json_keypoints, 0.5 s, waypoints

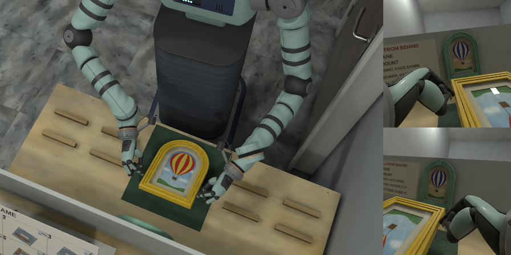R 578 -46 79, 46 62 -64, 88 -20 44, 0, tips 18 37 68, 15 36 103, 5 37 62. L 597 143 81, 41 -65 -64, -89 -12 -44, 0, tips 18 -37 67, 15 -37 103, 5 -37 63. Base. Camera 992 182 1577, -37 -8 -92, -28 96 3
{"right": {"points": [523.2, -120.0, 155.1, 569.6, -43.6, 74.4, 587.1, -47.6, 83.3], "thumb": [18.1, 36.8, 67.7], "index": [15.2, 36.0, 103.0], "middle": [5.4, 36.9, 62.1]}, "left": {"points": [547.7, 221.5, 157.6, 587.8, 141.7, 76.7, 605.6, 144.2, 85.5], "thumb": [18.0, -36.7, 67.5], "index": [15.0, -36.9, 103.5], "middle": [5.0, -36.6, 62.8]}, "base": [0.0, 0.0, 0.000]}

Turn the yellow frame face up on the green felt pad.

{"right": {"points": [547.8, -105.5, 109.7, 585.1, -40.2, 15.6, 603.4, -42.8, 23.2], "thumb": [18.1, 36.9, 67.7], "index": [16.2, 31.8, 101.6], "middle": [5.4, 36.9, 62.0]}, "left": {"points": [571.5, 202.1, 111.2, 604.0, 134.4, 17.0, 622.5, 135.8, 24.6], "thumb": [18.0, -37.0, 67.3], "index": [14.9, -35.3, 102.6], "middle": [5.0, -36.4, 62.9]}}
